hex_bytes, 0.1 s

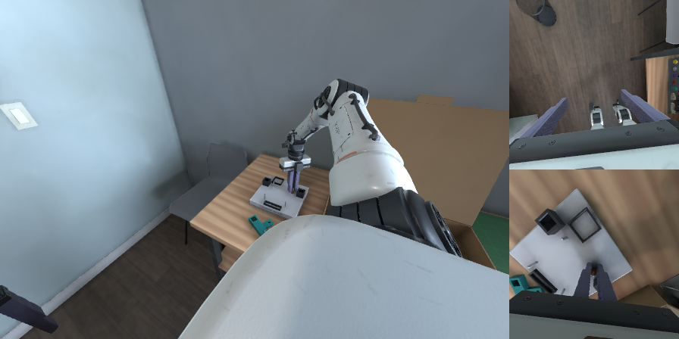R 180 538 621, 2 100 -8, 96 0 28, 14. L -402 399 33, 0 100 0, 50 0 87, 128. Base. Head -60 34. Camera 591, 0 57 82, 100 0 0

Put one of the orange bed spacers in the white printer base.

800800800800800800CFE800800800800800800000800800800800800
